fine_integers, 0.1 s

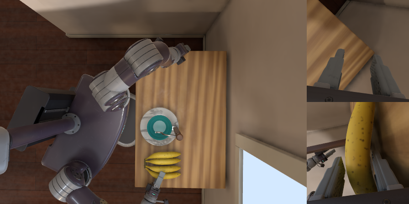R 420 -93 844, -1 99 -13, 1 -13 -99, 46. L 241 507 1006, 24 43 -87, 44 75 49, 44. Base. Camera 245 255 2172, -2 -2 -100, 90 43 -3
41990,-9275,84432,-17025,-93,-2,4581,24122,50702,100622,7600,28248,7390,4421,0,0,0

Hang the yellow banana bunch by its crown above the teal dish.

41986,-9274,84458,-17004,-101,-17,4257,24105,50712,100622,7595,28244,7379,4421,-14,-4,0
